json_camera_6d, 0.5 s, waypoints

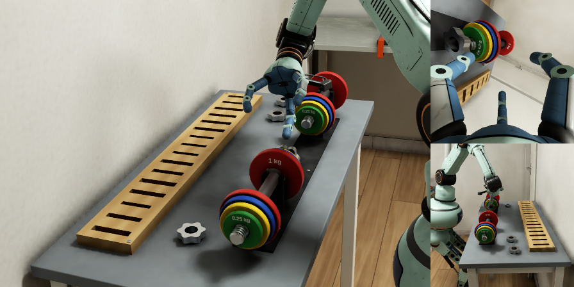R 129 -62 1200, -23 75 -62, -39 -65 -65, 105, tips 0 -60 147, 53 30 147, -53 31 147. Base. Camera 635, -6 -91 -42
{"arm": {"position": [0.129, -0.062, 1.200], "rotation": [0.891, -0.098, -0.443, -0.394, -0.652, -0.648], "gripper": 0.105, "thumb": [0.000, -0.060, 0.147], "index": [0.053, 0.030, 0.147], "middle": [-0.053, 0.031, 0.147]}, "base": [0.000, 0.000, 0.000]}

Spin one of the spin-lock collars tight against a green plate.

{"arm": {"position": [0.123, -0.054, 1.189], "rotation": [0.902, -0.052, -0.429, -0.350, -0.669, -0.656], "gripper": 0.106, "thumb": [0.000, -0.061, 0.147], "index": [0.053, 0.030, 0.147], "middle": [-0.053, 0.031, 0.147]}, "base": [0.000, 0.000, 0.000]}
